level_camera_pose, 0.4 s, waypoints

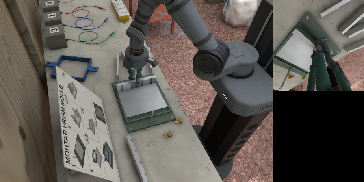R 7 850 775, -1 100 0, -31 0 95, 28. Base. Camera 894, 1 77 64, 100 -1 0
R502712444499600500469500595028 B500500500

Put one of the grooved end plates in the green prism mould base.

R502712444500600500470500595046
